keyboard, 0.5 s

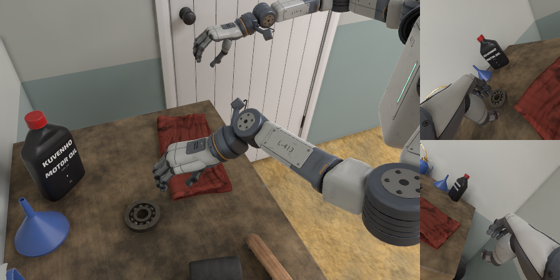R -10 514 932, -48 87 -14, -83 -50 -24, 36, tips 15 21 124, 21 72 125, 4 72 126, -12 73 122, -27 75 110. L -69 550 475, -26 97 1, 97 26 -2, 36, tips 15 -22 125, 21 -73 126, 4 -72 125, -13 -73 122, -27 -75 109. Camera 661, 0 67 74, 100 0 0

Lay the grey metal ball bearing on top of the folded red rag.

L> a73 f13 s21 q2 l13 x1
